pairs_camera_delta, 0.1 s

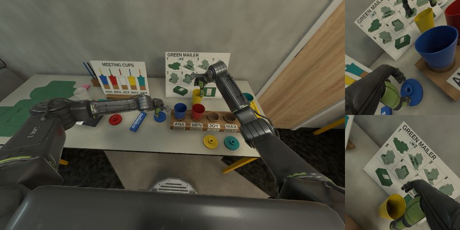R 165 -161 722, 1 58 81, -16 -80 58, 88, tips 15 -5 124, 24 98 126, 6 98 125, -10 40 66, -21 40 59. L -83 -16 726, 0 58 81, -26 78 -56, 42, tips 15 -18 125, 23 -75 125, 7 -75 125, -10 -40 66, -22 -39 60. Base. Head 3 54. Camera 631, 0 -59 -81

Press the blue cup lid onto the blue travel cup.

R: position x=+2 y=+1 z=+0 thumb thumb_x=+0 thumb_y=+0 thumb_z=+0 index index_x=+0 index_y=+0 index_z=+0 middle middle_x=+0 middle_y=+0 middle_z=+0 ring ring_x=+0 ring_y=+0 ring_z=-1 little little_x=+0 little_y=+0 little_z=+0 | L: position x=+1 y=+0 z=+0 grip=-1 thumb thumb_x=+0 thumb_y=+0 thumb_z=+0 index index_x=+0 index_y=+0 index_z=+0 middle middle_x=+0 middle_y=+1 middle_z=+1 ring ring_x=+1 ring_y=+0 ring_z=+0 little little_x=+1 little_y=+0 little_z=-1 | base forward=+0 left=+0 turn_left=+0.0
